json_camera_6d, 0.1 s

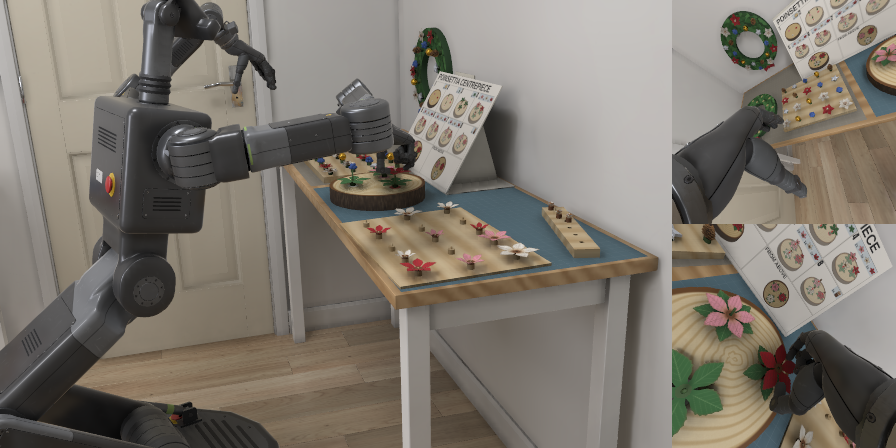R 152 -123 1765, 12 98 17, 87 -18 45, 23, tips 17 20 106, 16 74 108, 6 44 68, -10 41 60, -22 41 54. L -231 -385 2024, 5 95 30, -85 20 -48, 96, tips 15 12 123, 21 -106 124, 4 -106 125, -13 -107 122, -28 -104 102. Base. Camera 501, -5 -95 -30
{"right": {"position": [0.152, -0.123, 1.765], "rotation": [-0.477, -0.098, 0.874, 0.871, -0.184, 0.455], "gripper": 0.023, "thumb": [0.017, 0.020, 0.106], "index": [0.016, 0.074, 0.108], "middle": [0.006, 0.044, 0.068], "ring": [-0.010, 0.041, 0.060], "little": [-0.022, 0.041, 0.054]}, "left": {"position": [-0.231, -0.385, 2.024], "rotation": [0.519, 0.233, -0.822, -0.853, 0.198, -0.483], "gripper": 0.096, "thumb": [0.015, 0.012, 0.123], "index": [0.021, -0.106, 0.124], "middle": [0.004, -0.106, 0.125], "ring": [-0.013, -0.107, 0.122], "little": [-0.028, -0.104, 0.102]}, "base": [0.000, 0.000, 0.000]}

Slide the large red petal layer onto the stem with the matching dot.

{"right": {"position": [0.152, -0.121, 1.765], "rotation": [-0.476, -0.098, 0.874, 0.872, -0.183, 0.454], "gripper": 0.009, "thumb": [0.016, 0.023, 0.105], "index": [0.017, 0.071, 0.107], "middle": [0.006, 0.044, 0.067], "ring": [-0.010, 0.041, 0.060], "little": [-0.021, 0.041, 0.055]}, "left": {"position": [-0.231, -0.385, 2.024], "rotation": [0.519, 0.232, -0.822, -0.853, 0.198, -0.483], "gripper": 0.096, "thumb": [0.015, 0.012, 0.123], "index": [0.021, -0.106, 0.124], "middle": [0.004, -0.106, 0.125], "ring": [-0.013, -0.107, 0.122], "little": [-0.028, -0.104, 0.102]}, "base": [0.000, 0.000, 0.000]}
